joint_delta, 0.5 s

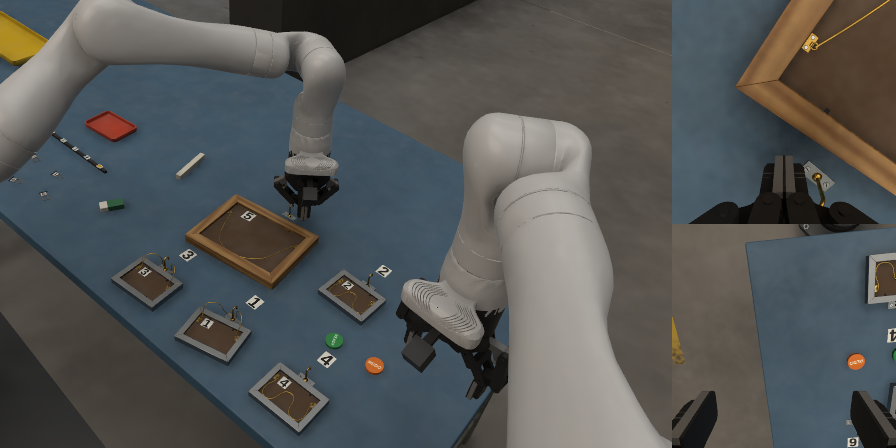R joints -44 34 -83 88 33 87 141, 457 -295 210, 0 0 -100, 0 100 0, 85. L joints 8 54 -21 53 18 76 107, 668 150 37, -1 0 -100, -74 67 1, 0. Camera 22 -445 807, 58 46 -67, 69 -72 11

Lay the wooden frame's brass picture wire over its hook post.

L515443529535464511362500
